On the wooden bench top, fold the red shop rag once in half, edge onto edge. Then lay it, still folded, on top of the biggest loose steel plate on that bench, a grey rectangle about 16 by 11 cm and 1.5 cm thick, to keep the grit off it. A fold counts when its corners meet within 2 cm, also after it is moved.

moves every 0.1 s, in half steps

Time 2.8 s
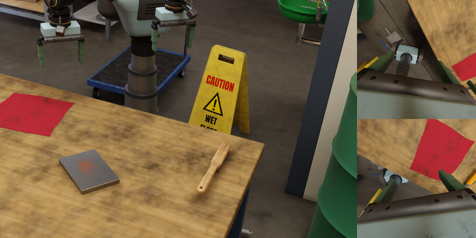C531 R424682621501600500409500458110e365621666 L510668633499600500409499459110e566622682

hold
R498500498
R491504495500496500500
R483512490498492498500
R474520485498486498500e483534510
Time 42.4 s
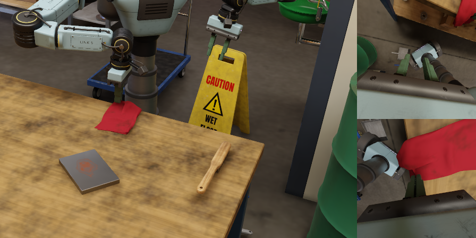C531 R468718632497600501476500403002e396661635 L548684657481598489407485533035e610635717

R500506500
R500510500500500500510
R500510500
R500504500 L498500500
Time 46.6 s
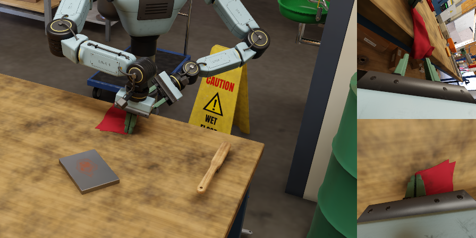C531 R481722591486599503404486523002e424663628 L490726640428530438436436543041e591691713

R500498500 L504502498499502514500
R500498498 L502502498499500506500
hold
R500500500
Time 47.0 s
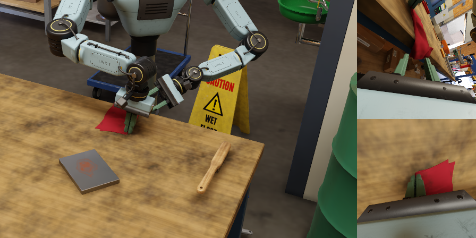C531 R481722591486599503404486523002e424663628 L491727640426525438441433544041e590694717

hold
hold
R500500500 L494502497498502502500
L487504491498506504500
L482508484499506506500
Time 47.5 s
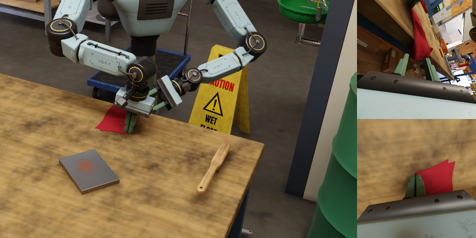C531 R481722591486599503404486523002e424663628 L489727639423523440443432546041e589695716

L482508480497508508500
L480510482497508508500
L480508482497508506500
L482508484497506506500
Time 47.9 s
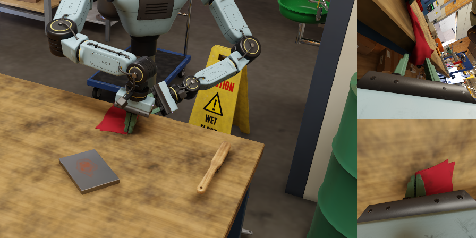C531 R481722591486599503404486523002e424663628 L485729635419517444450430551041e583698713

L487506487496504504487
L491504493498502502500
L496502496500502500481
L500500500500500500500
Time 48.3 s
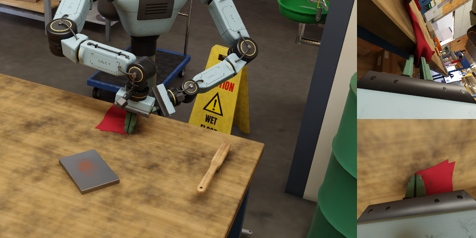C531 R481722591486599503404486523002e424663628 L483730633418516445452430552017e580700712

L502500502500500500492
L500500500500500500492
L498500498500500500495
L500500500
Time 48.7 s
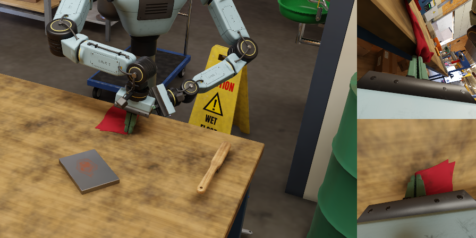C531 R481722591486599503404486523002e424663628 L483730633418515445452430552003e580700712

hold
hold
hold
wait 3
Le503492494
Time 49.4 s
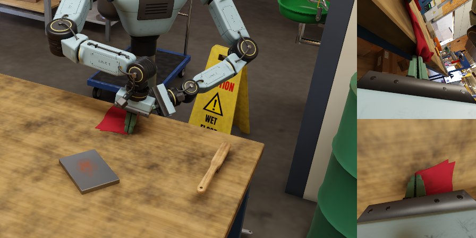C531 R481722591486599503404486523002e424663628 L483730634418515445452430552003e580700712

hold
L502500500e505488489
Le505488489
Le505488489
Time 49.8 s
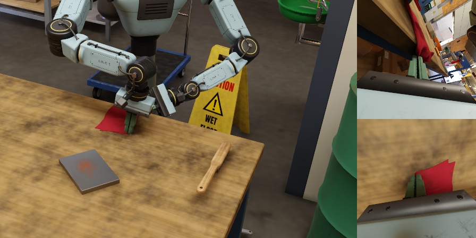C531 R481722591486599503404486523002e424663628 L484730634418515445452430552003e581698711

Le503488490
Le503488490
Le503488490
Le503486488
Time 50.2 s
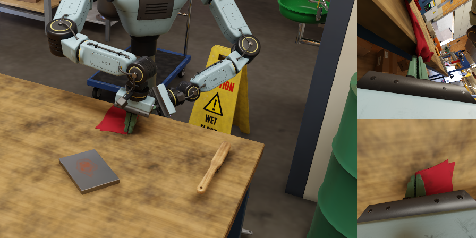C531 R481722591486599503404486523002e424663628 L483730634418515445452430553003e582695709

R500498500 Le503486488
R498496500 L500496500502500496500
R496490500 L500490500505500491500
R492484501500502500500 L498482502509500485500
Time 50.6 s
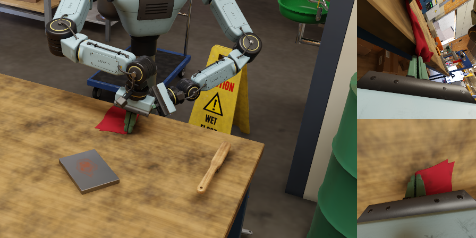C531 R480721591486599503404486523002e424662628 L483729634418519446450430551003e583693707

R488478499 L496474502510502481500
R482476500500504502500 L494466503513504475500
R476474500 L492462503515504470500
R470474503500504502500 L490460505515504468500e497464468
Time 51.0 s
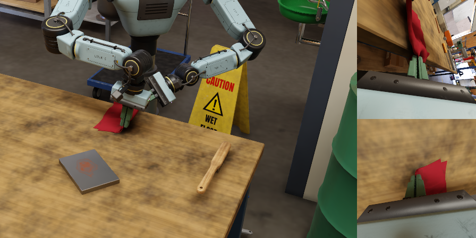C531 R477716591486599504405485526002e420660628 L482722634422538450439436546003e585687704

R468476505502504500500 L489462507517504468500e490458463
R466478505502504500500 L488462505517502468500e485446453
R464476506500504502500 L486462505517502468500e478434446
R463476508500504502500 L484464506517504468500
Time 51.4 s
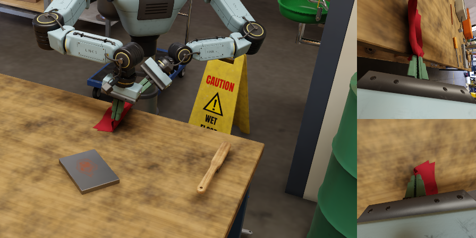C531 R470711592486599505405485528002e413658629 L480715635431558456428444541003e582676694

R463474508 L482462506515504468500
R462472506500504502500 L482462506515502466500
R466466505 L481462506517502468500
R471462507502504502500 L479462506517502468500
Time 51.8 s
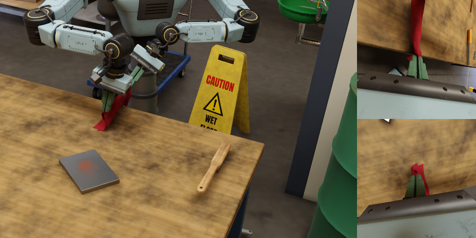C531 R462705594485599505406484530002e406656630 L476706636446577465417458537003e573661684

R470460505e476472504 L475462507515504468500
R468460503500504500500e471464507 L473462509515504468500
R470462503500504500500e475466507 L475466509515502470500
R474468505e481476506 L479470506512502477500
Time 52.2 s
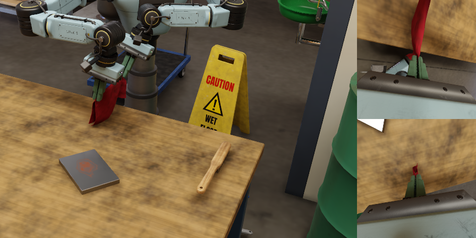C531 R455696595484599505407483533002e401649631 L470697638467592478409475534003e558648677

R480476504502502502500e484478506 L482478504508502483500
R486486501e486480505 L488486503505500487500
R492492501 L492492503503500494500
L498496500502500498500
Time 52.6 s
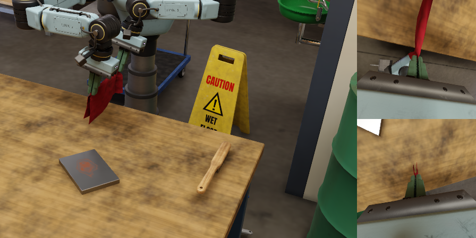C531 R452692595484598506407483534002e398645632 L467694639476595483408483534003e550643675

hold
hold
hold
hold
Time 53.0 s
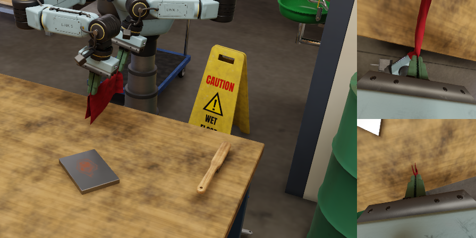C531 R452692595484598506407482534002e398645632 L467694639476596483408483534003e550643675

hold
hold
hold
hold
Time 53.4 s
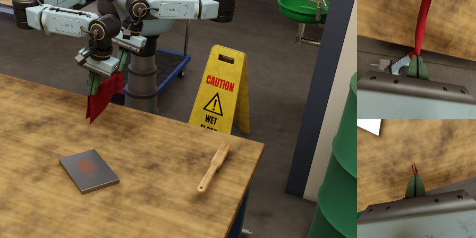C531 R452692595484598506407482534002e398645632 L467694639476596483408482534003e550643675

hold
hold
hold
hold
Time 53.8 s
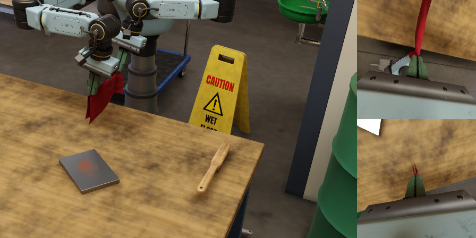C531 R452692595484598506407482534002e398645632 L467694639476596483408482534003e550643675

R508506497 L506508497500500502500
R516516496500500502500 L514516497503500506500
R529532493501500506500 L527530493505500514500
R541542488501500508500 L539540488508500519500
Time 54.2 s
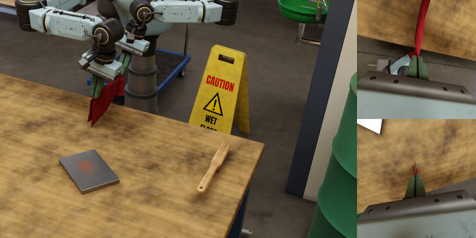C531 R455695595482598507408481534002e402647631 L470697638471595485409477534003e554647676

R547550485503500508500 L545546485508500523500
R549552485503500508500 L545546487508500523500
R549550487503500508500 L545546487508500521500e553550525
R549550487501500508500 L547544485508500521500e549546527
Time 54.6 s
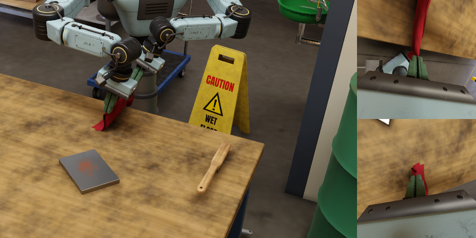C531 R464705592477597509409475533002e416651627 L479706635458590490413463532003e567659681

R553546485501500506500 L551542485506500516500e541542526
R555544484500500504500 L553540483503500510500e535534525
R557538484 L554538482e528522519
R553534485 L553534483
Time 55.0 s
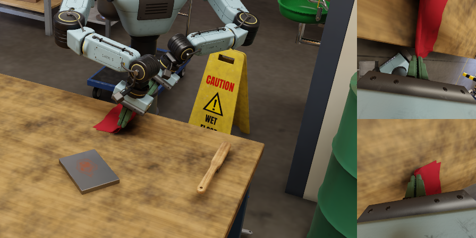C531 R477716588473596510410471533002e432656626 L491716632449586493417453531003e574666686

R545526485 L545526485
R537520486 L537518486
R529514489 L529514489
R523510492 L521510492
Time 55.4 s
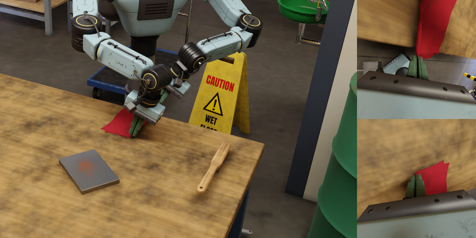C531 R485721586473596510410471533002e444658628 L500721629449586493417453531003e577668688

L512506497
R504502500 L504502500
R500500500 L500500500
hold
